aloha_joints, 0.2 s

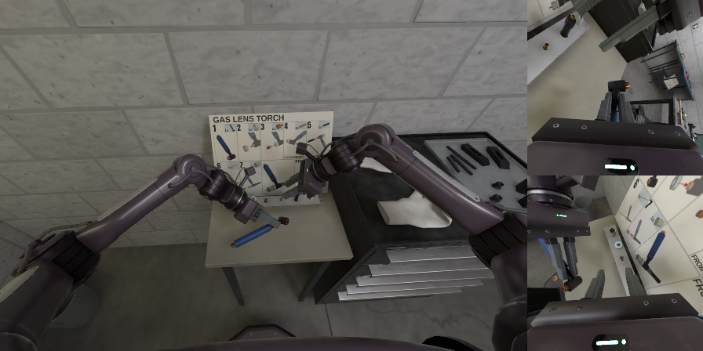R joints 50 46 -50 97 -70 -2 -130, 524 -101 135, 15 60 -79, 97 -25 0, 37. L joints 47 29 -58 87 -70 12 -100, 429 -53 103, -26 -77 -58, -69 -27 67, 13. Torso joints 803. Base. Camera 135 -5 651, 66 -4 -75, -6 -100 0
[0.829, 0.498, -1.009, 1.515, -1.229, 0.209, -1.741, 0.11, 0.877, 0.810, -0.873, 1.694, -1.229, -0.041, -2.265, 0.34, 0.803, 0.000, 0.000, 0.000]

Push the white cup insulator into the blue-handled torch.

[0.824, 0.618, -1.002, 1.557, -1.241, 0.365, -1.596, 0.00, 0.921, 0.651, -0.955, 1.521, -1.203, -0.082, -2.355, 0.34, 0.803, 0.000, 0.000, 0.000]
